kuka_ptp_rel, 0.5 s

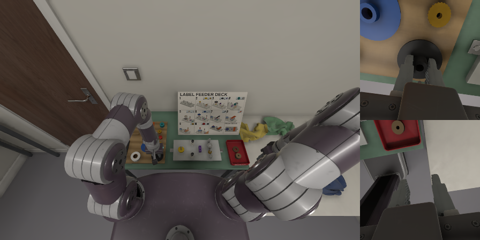R joints 53 0 39 117 0 23 -54, 225 -405 1045, 1 0 -100, 1 -100 0, 39. L joints -10 21 64 94 1 1 10, 315 141 879, 0 0 -100, 0 -100 0, 23. Torso joints 820. Base. Head 0 55. Camera 13 -1 1685, 57 0 -82, 0 -100 0

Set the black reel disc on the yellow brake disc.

R: PTP_REL {A1 0.04, A2 -0.06, A3 -0.03, A4 0.05, A5 0.02, A6 0.04, A7 -0.06}
L: PTP_REL {A1 0.14, A2 -4.78, A3 -0.63, A4 2.93, A5 -0.36, A6 2.46, A7 0.22}
L: GRIP(0.0)
